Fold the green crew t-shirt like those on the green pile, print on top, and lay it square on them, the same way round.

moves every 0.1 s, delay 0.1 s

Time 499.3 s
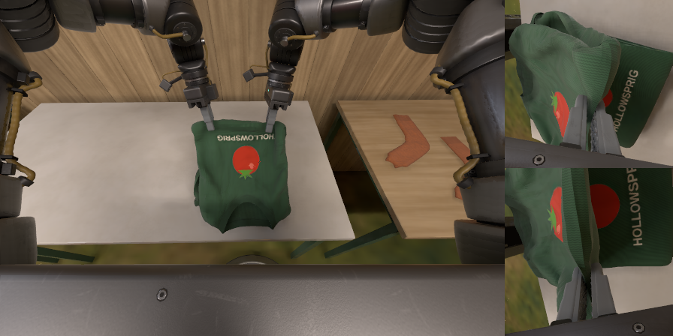C555 R512593354484593467493532595008e562511325 L468592355516593467508532595007e423510325 E500555

R500509511 L500510511
R499509510 L500510511
R500508509 L500508509
R500506506 L500506507
L500503504
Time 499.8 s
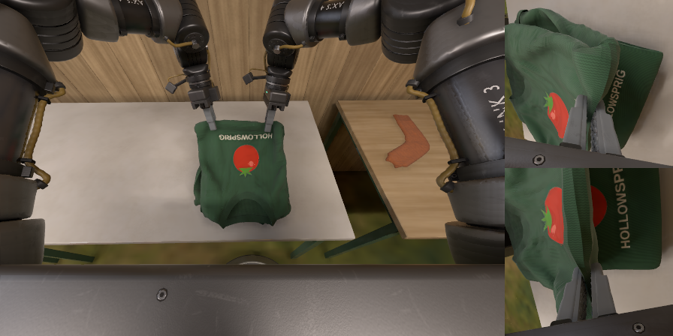C555 R512597359485593467493532594008e557515326 L468597361516593467508532595007e428513327 E500555

R500501501 L500501501
hold
hold
hold
L500500500
R500502501 L500502502
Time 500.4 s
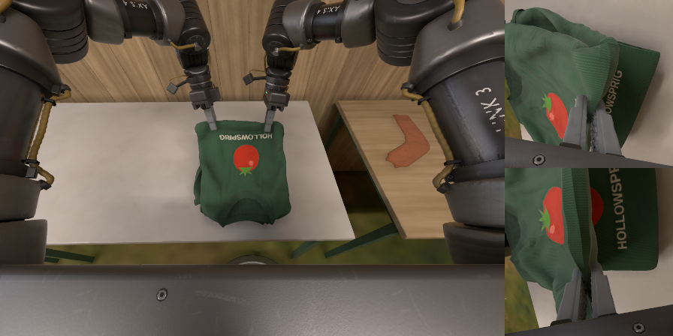C555 R512598359485593467493532595008e557515326 L468597361516593468507532595007e428514327 E500555

R500505503 L500506503499500500500
R500510506499500500500 L500510506
R500513508 L500514508
R500515508 L500515509
R500515508499500500500 L500515508499500500500
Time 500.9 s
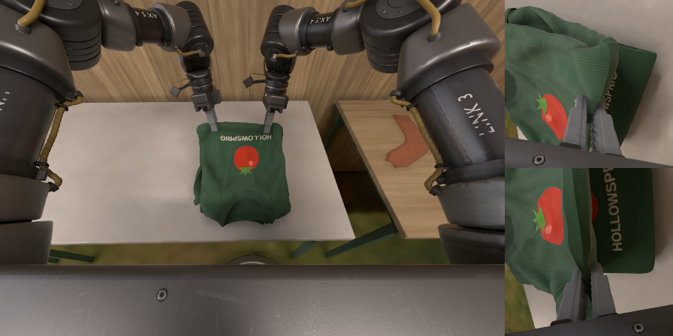C555 R512603362484593467493533594008e553519327 L468603364516593467507533594007e432518329 E500555

R500515506 L500515506
R500515506 L500516506
R500516505 L500517505
R500515505 L500517505
R500516504 L500516504
